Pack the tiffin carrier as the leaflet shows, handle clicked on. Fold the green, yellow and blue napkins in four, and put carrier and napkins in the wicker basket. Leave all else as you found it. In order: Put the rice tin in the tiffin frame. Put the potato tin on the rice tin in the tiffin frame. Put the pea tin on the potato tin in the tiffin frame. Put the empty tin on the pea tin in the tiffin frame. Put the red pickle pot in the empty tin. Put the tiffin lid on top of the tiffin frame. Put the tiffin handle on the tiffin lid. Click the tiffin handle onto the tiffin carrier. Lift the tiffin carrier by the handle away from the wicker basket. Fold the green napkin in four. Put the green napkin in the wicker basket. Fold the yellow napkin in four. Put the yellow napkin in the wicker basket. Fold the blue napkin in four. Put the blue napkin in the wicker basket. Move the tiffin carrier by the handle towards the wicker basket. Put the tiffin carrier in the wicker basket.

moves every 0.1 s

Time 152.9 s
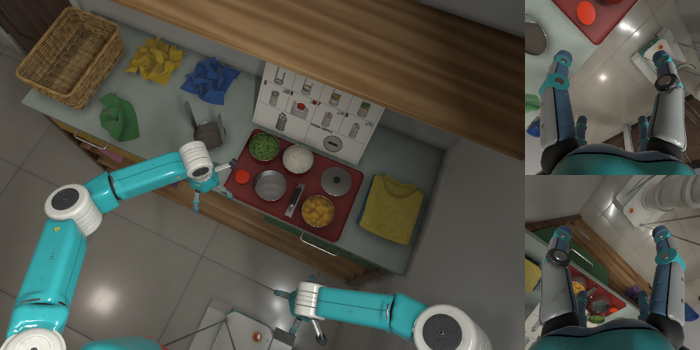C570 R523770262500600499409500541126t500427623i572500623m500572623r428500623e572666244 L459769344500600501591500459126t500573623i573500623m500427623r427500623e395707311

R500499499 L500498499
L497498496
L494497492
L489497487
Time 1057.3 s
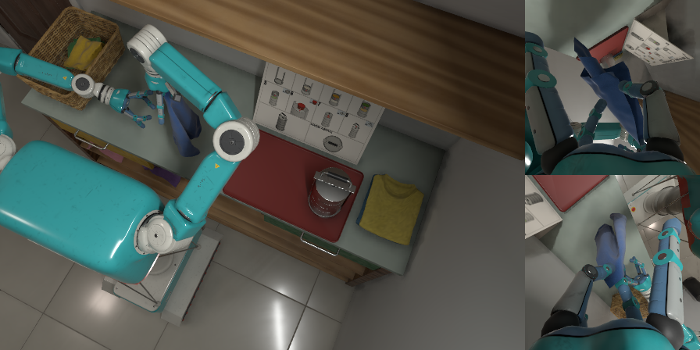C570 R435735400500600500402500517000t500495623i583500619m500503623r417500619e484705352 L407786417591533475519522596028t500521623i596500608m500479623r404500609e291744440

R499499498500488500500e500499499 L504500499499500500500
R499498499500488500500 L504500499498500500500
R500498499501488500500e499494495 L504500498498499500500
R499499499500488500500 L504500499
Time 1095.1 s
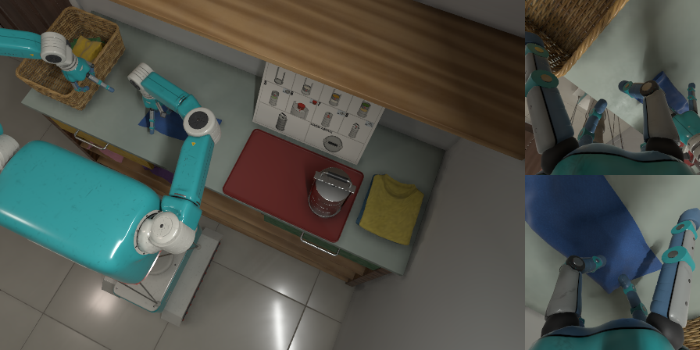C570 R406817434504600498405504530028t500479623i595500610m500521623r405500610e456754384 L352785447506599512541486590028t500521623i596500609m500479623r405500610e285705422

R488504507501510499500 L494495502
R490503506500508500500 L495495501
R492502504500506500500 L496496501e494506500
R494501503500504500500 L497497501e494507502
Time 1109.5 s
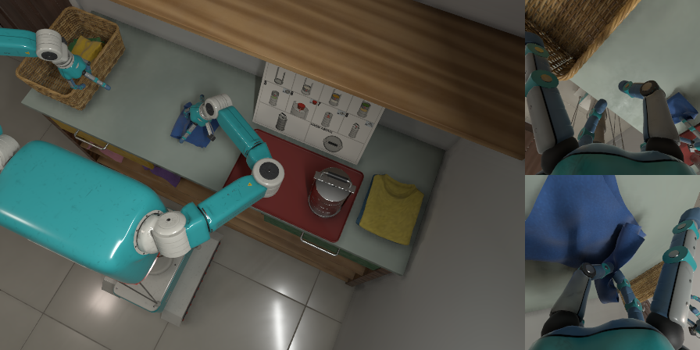C570 R435816425442578521426438527001t500493623i595500609m500507622r405500609e502772351 L350784448506599512541486590028t500521623i596500609m500479623r405500610e281707421

R504504497
R503502498501500502500
hold
hold
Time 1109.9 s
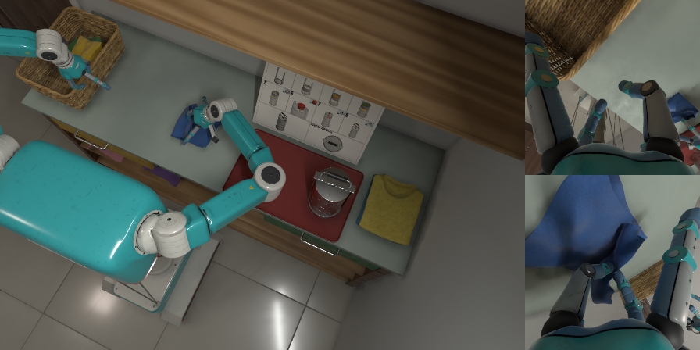C570 R436818424439576522428435526001t500493623i595500609m500507622r405500609e503774349 L350784448506599512541486590028t500521623i596500609m500479623r405500610e281707421

R500498499
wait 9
R500500499
R501501499
R503502498500500501500
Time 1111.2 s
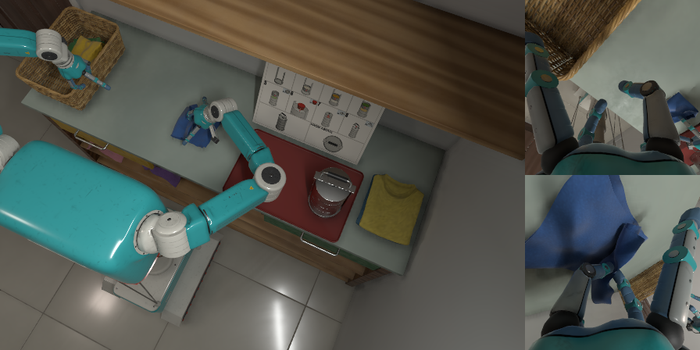C570 R436818424439576522428435526001t500493623i595500609m500507622r405500609e503774348 L350784448506599512541486590028t500521623i596500609m500479623r405500610e281707421

R504502498
R504503498
R504504497500500501500
R505505497
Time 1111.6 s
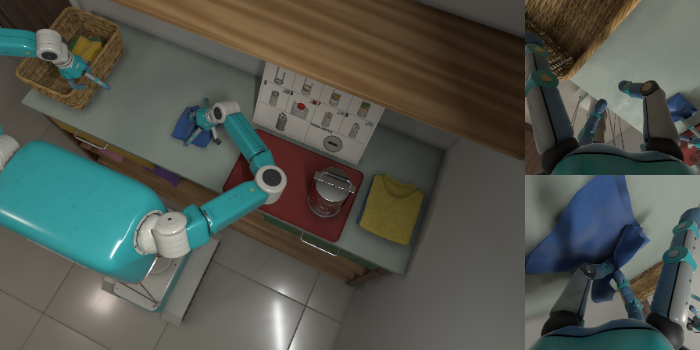C570 R438820423438575522429434526001t500493623i595500609m500507622r405500609e503776347 L350784448506599512541486590028t500521623i596500609m500479623r405500610e281707421

R505505497501500501500
R505504497501500502500
R505504497
R504504498
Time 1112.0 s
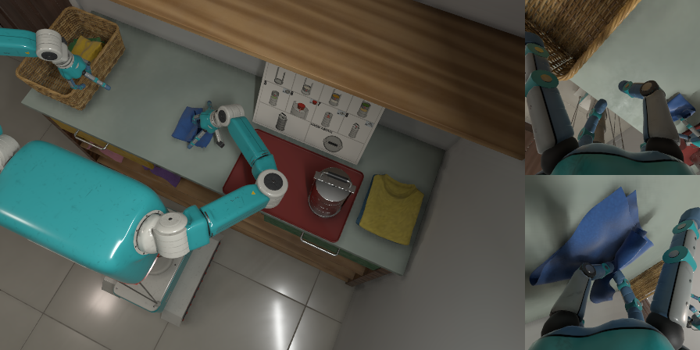C570 R440822422436574523431433525001t500493623i595500609m500507622r405500609e504778344 L350784448506599512541486590028t500521623i596500609m500479623r405500610e281707421

R502503498
R502502498500500501500
hold
R501499499
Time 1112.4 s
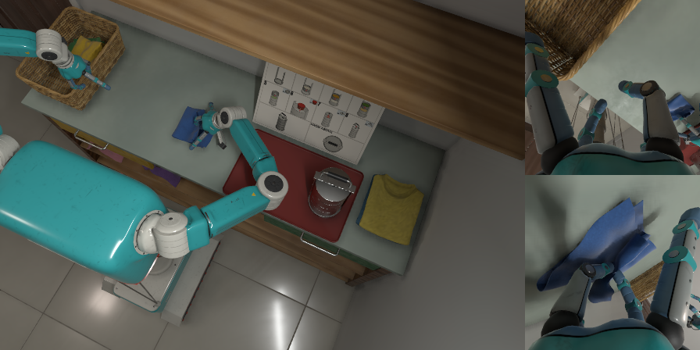C570 R441824422436573523431432525001t500493623i595500609m500507622r405500609e504779343 L350784448506599512541486590028t500521623i596500609m500479623r405500610e281707421

hold
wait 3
Rt500492501m500507501
hold
Rm500507501
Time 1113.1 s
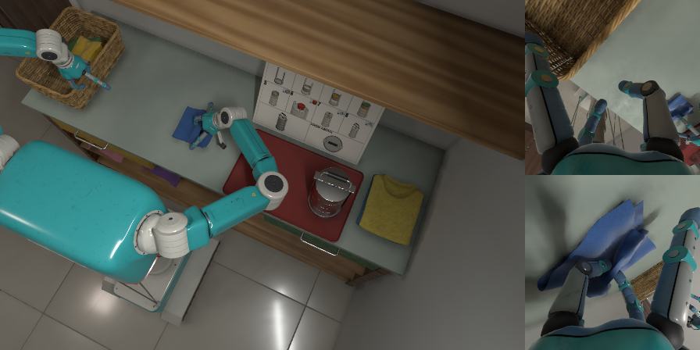C570 R442824422436573523431432525011t500487623i595500609m500512623r405500609e504779343 L350784448506599512541486590028t500521623i596500609m500479623r405500610e281707421

Rt500496500
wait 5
R500499499
R501499499500500499500
R503499498500500498500
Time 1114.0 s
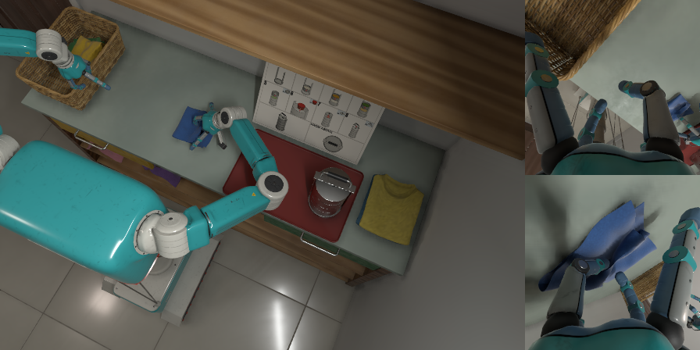C570 R442824422436574523431433525016t500485623i595500609m500515623r405500609e504778343 L350784448506599512541486590028t500521623i596500609m500479623r405500610e281707421

R504499498500499497500
R504499498499500497500
R504499498499500497500
R504499498499500497500
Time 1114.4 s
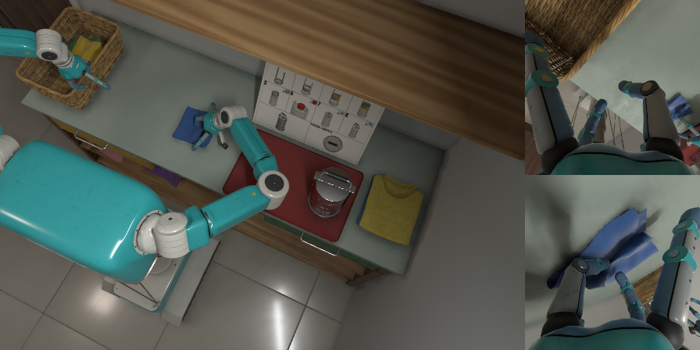C570 R444824421440577521428436525016t500485623i595500609m500515623r405500609e505777343 L350784448506599512541486590028t500521623i596500609m500479623r405500610e281707421

R505499498499500497500
R505499498499500497500
R504498498499500497500
R503498498499500496500
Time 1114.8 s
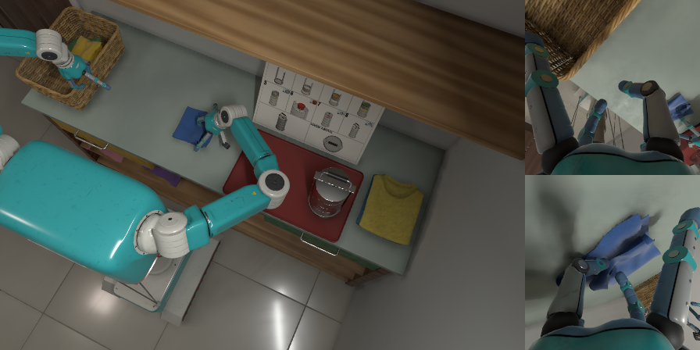C570 R446824420443580520425440527016t500485623i595500609m500515623r405500609e505775344 L350784448506599512541486590028t500521623i596500609m500479623r405500610e281707421

R504499498499500496500
R504499498499500497500
R504499498499500497500
R503499498499500497500e501493502
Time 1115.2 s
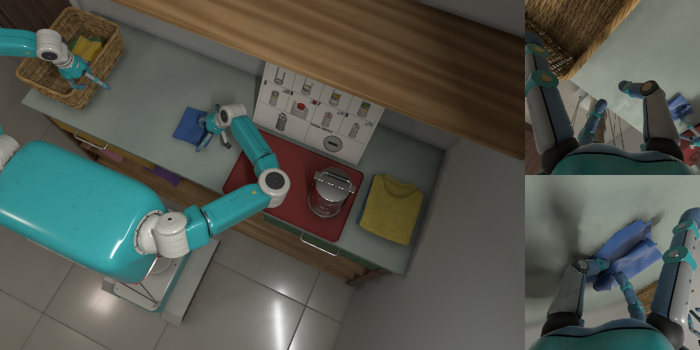C570 R448825420447583519422444528016t500485623i595500609m500515623r405500609e506774344 L350784448506599512541486590028t500521623i596500609m500479623r405500610e281707421

R503499498499500497500
R503499498499500497500
R504499498499500497500
R503498498500500497500
